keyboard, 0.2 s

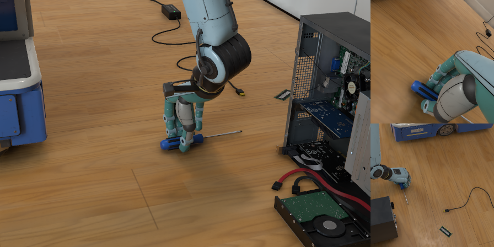R 5 556 958, 0 100 0, -43 0 90, 21, tips 19 37 147, 25 76 149, 5 76 149, -15 72 144, -33 74 130. Camera 573, 1 47 88, 100 -3 0

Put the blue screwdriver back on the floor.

> r2 x15
